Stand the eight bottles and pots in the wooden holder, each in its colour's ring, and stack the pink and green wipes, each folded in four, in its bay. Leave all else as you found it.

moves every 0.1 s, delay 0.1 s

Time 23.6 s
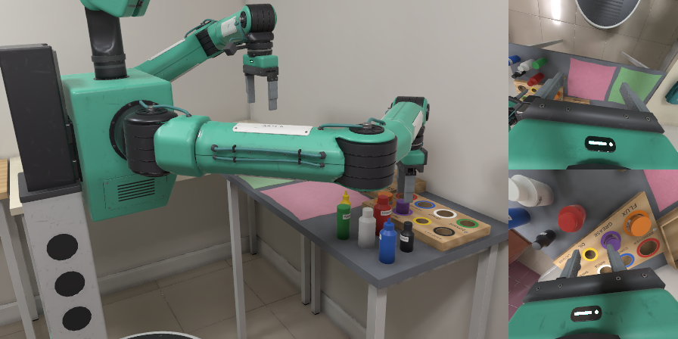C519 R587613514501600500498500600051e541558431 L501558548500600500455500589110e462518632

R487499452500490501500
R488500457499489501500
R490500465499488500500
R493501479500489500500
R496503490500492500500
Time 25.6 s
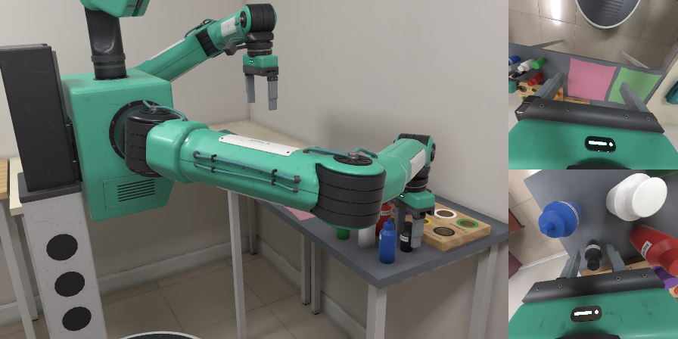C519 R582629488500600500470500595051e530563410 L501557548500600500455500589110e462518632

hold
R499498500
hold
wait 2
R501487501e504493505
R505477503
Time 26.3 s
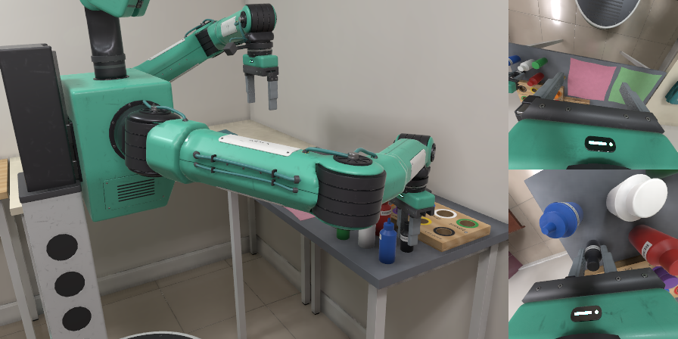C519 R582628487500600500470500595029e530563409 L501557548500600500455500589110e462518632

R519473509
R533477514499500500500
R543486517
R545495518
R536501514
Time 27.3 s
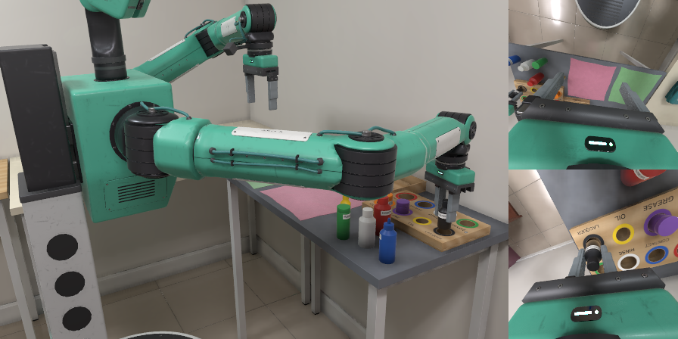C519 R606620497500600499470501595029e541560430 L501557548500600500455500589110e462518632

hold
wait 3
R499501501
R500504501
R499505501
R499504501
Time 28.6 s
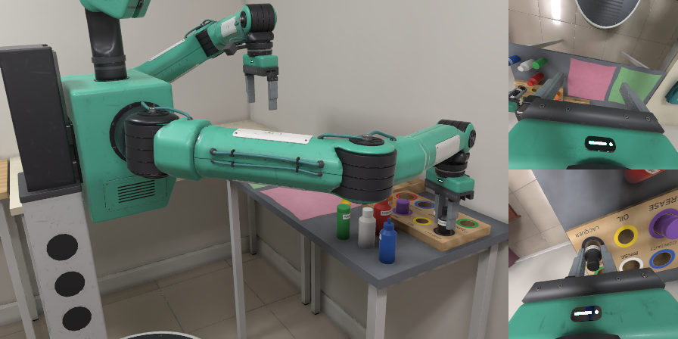C519 R607625497500600499470500595029e541562431 L501557548500600500455500589110e462518632

R498502500
hold
hold
R499499501500500500512
hold
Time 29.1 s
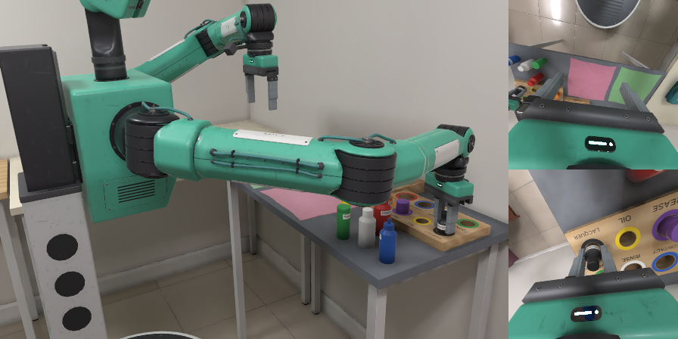C519 R607627497500600500470500595029e541563431 L501557548500600500455500589110e462518632

hold
hold
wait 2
R499485500
R498470500
R495457502500499500500
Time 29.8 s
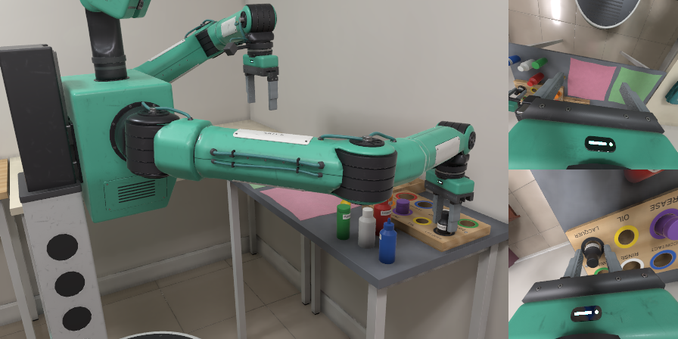C519 R607624497500600500470500595041e541563431 L501558548500600500455500589110e462519632

R490453507500498500500
R477463518500497500500e501485501
R464479528500496500507e501491503
R457492533500496500500e502496505
R455498535500497500500
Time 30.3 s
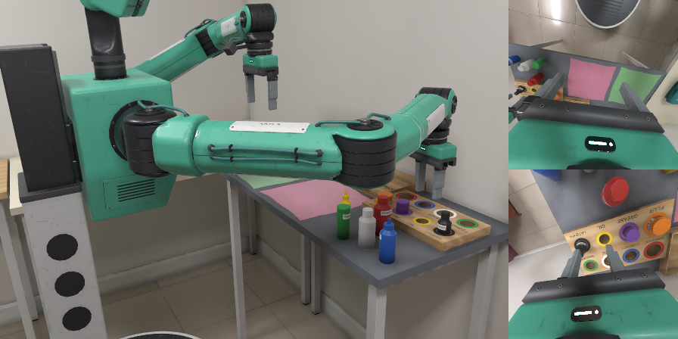C519 R595607506500600500465500594048e541555430 L501558548500600500455500589110e462518632

R455498535500497500500
R454499535500496500500
R454500535500496501500
R455501535500497501500
R455504535501497500500
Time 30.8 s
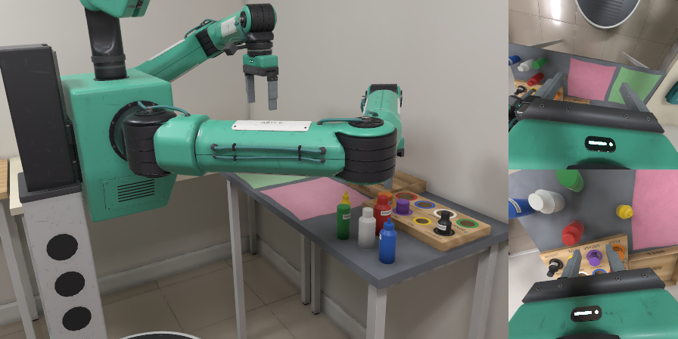C519 R572607524500600499459501591048e542555434 L501557548500600500455500589110e462518632

R457507533501497500500
R468512524500497501500e505503519
R481515514500497500500e503504513 Le501503500
R491510506500498500500
hold
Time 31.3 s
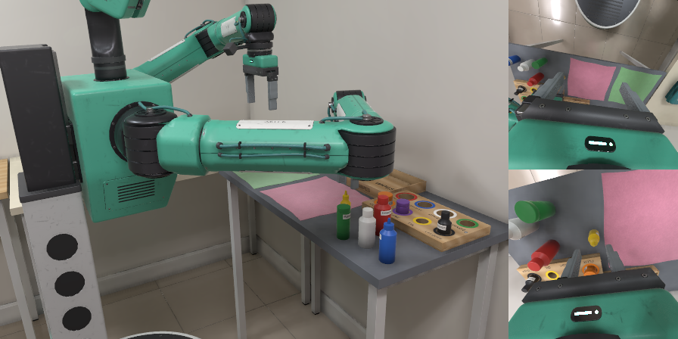C519 R555613536501600499455501589048e544557443 L501557548500600500455500589110e462519631

hold
hold
R498509501
R498520501
R497528500501499500500
R496530500
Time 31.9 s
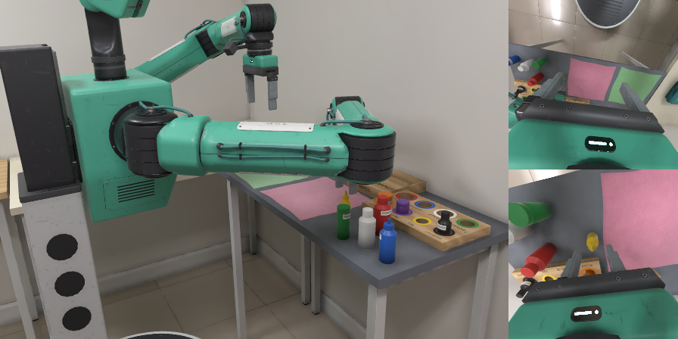C519 R555617537500600500454500589048e544560444 L501557548500600500455500589110e462519632

R496526500
R498519500500500500500
R499510500
hold
hold
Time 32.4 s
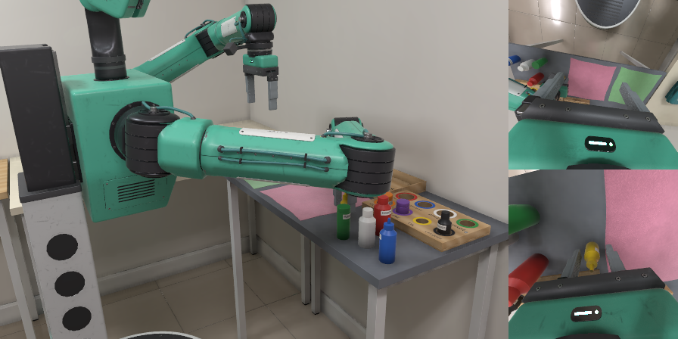C519 R554629537500600500454499589048e544565444 L501557548500600500455500589110e462519632

R499499500500500500468
hold
hold
hold
hold
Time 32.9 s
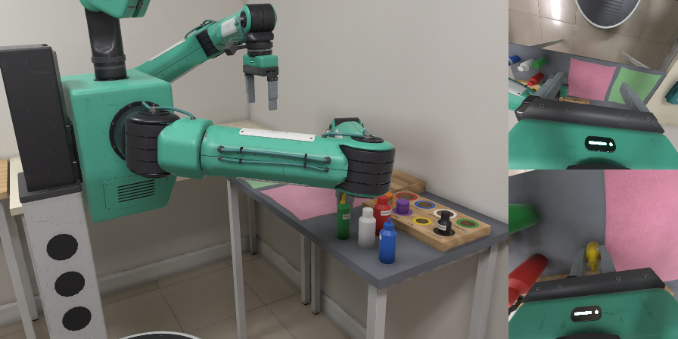C519 R554629537500600501454499589026e544565444 L501557548500600500455500589110e462519632

hold
R499488500
R501476499500502500500
R510465495500504500500
R520463489499504500500
R531468482499504500500
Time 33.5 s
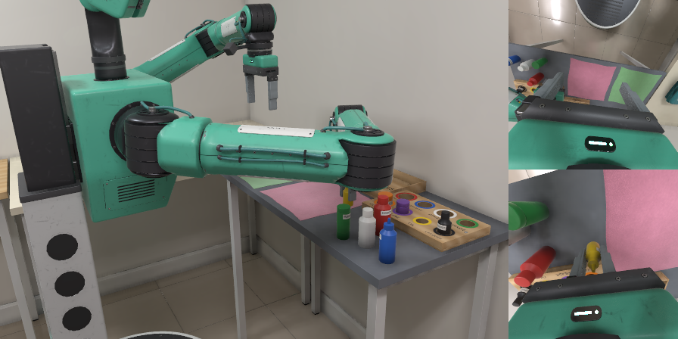C519 R557619535500600501457499590026e544562442 L501557548500600500455500589110e462519632

R538479478500505500500
R543488476500504499500
R544494475500503499500
R544498476500503499500e499498496
R544502476499503499500e500498500
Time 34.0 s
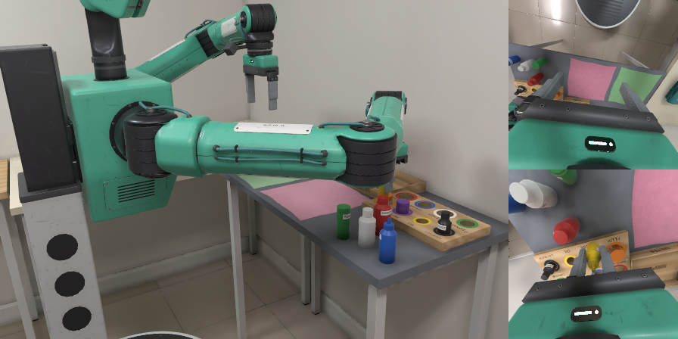C519 R579611523499600501463499593026e543558437 L501557548500600500455500589110e462519632

R543507477499504499500e501501504
R539512478500504499500
R526517485500504499500
R512519492
R503512499
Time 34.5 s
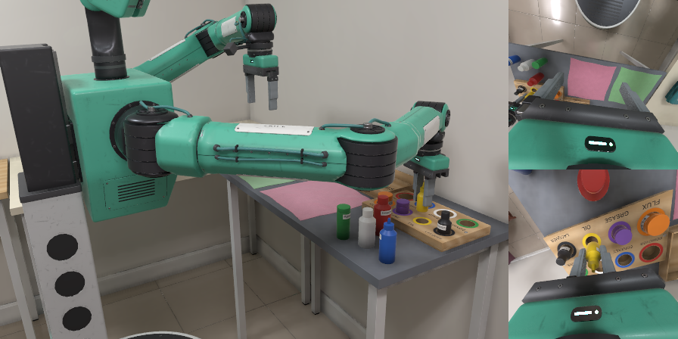C519 R599618513500600500470500595026e543559437 L501558548500600500455500589110e462518632

R499503501500501500500
R498499501
hold
hold
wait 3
R497502499
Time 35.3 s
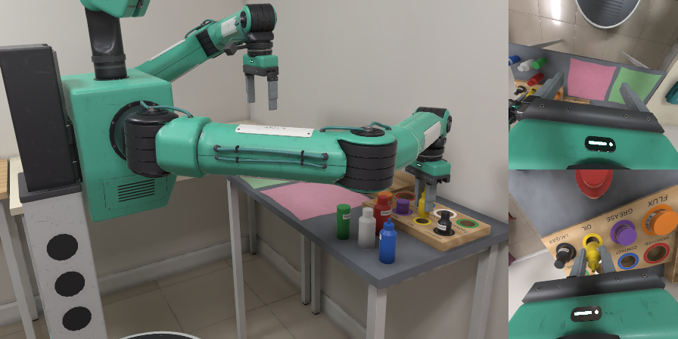C519 R599620513500600500471500596026e543560437 L501557548500600500455500589110e462518632

R497505498
R497505499
R498504500
R499505500
R500507500
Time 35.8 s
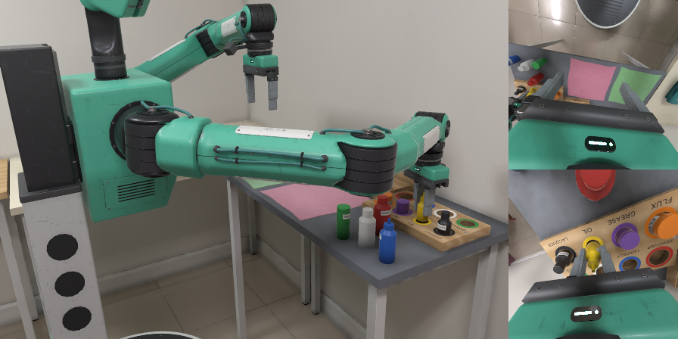C519 R598623512500600500470500596026e543561437 L501557548500600500455500589110e462518632

R499509500
R499511500
R498507500
R498502501
hold
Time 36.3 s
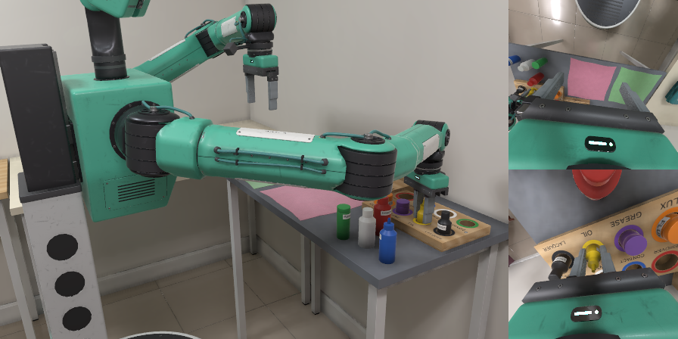C519 R599628512500600500471500596026e543564437 L501558548500600500455500589110e462518632

hold
R499498500500500499512
hold
hold
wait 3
R499486501
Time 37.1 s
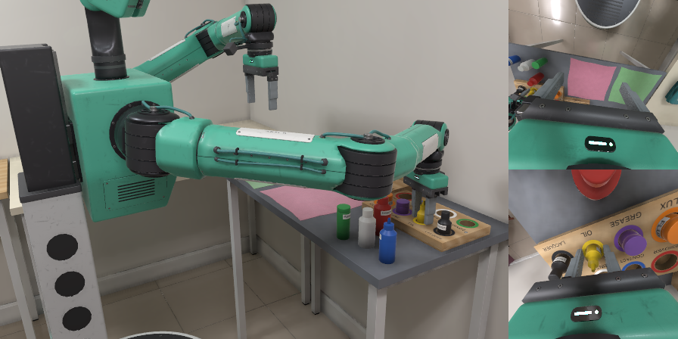C519 R599628512501600500470500596038e543564437 L501557548500600500455500589110e462518632

R498471501
R493458500500503499500
R486454498500507497500
R471462497500509496500
R456475496500510497515
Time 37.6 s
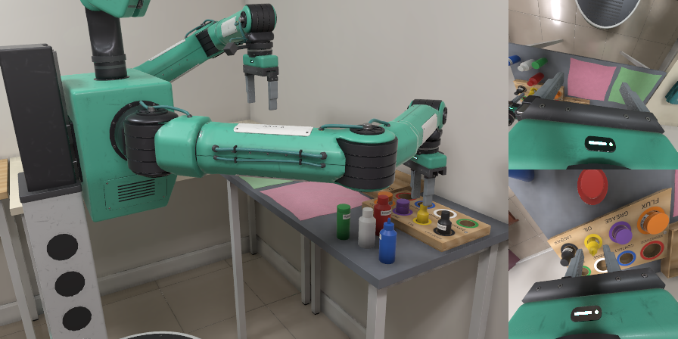C519 R596612512503600500475500597038e542558434 L501558548500600500455500589110e462518632

R448486495501509497500
R446493494501507498500e489495475
R445498494500506498500
R444499495500506499500
R444502495500507499500
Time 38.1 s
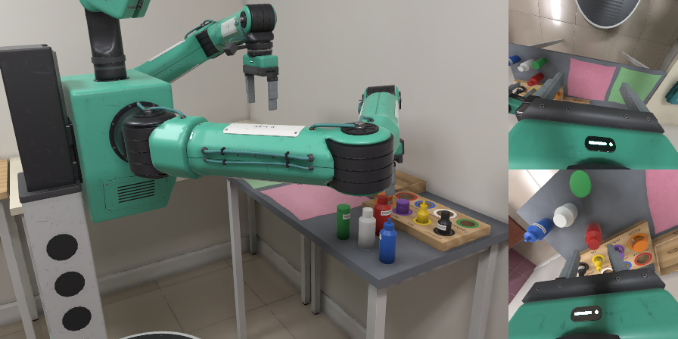C519 R570605509509600500490501600053e536554420 L501558548500600500455500589110e462519632

R447506494500507498500
R460511496500507498500
R475514498500507498500
R489510499500505499500
hold
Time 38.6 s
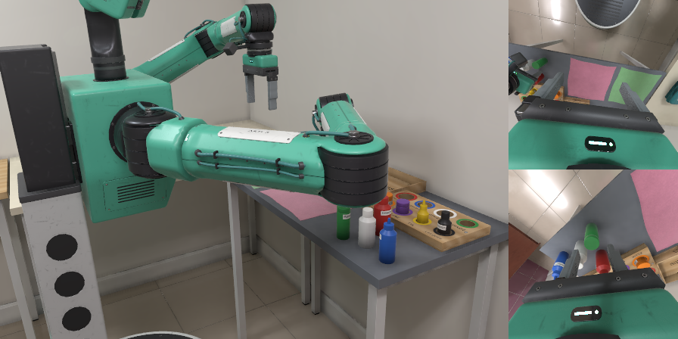C519 R548609506514599499503500600053e533556413 L501557548500600500455500589110e462519632

R498500500
hold
hold
hold
R500506500
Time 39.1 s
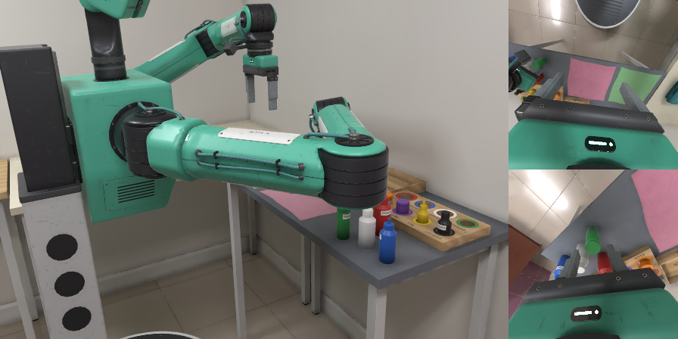C519 R547610506513599499505500600053e533557413 L501557548500600500455500589110e462519632

R500514500
R501520500500500499500
R501521500
R500519500
R499514500
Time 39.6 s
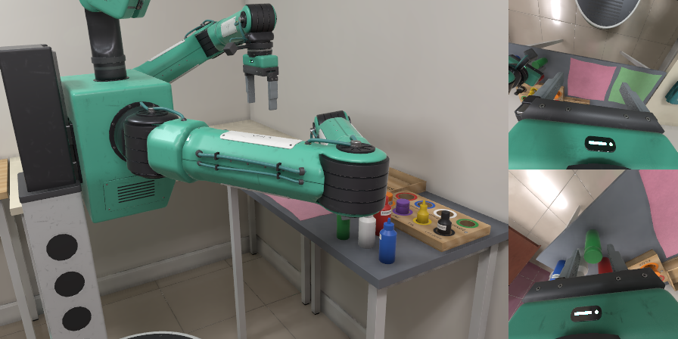C519 R548619505514599499505500600053e533560413 L501557548500600500455500589110e462519632

R499507500
hold
hold
R498499501501500500468
hold
R499499500
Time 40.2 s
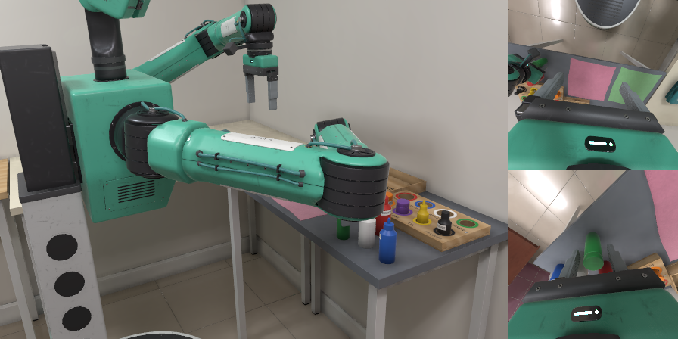C519 R548622505514599500505500600045e533561413 L501557548500600500455500589110e462519632

Re501495502
hold
hold
hold
hold
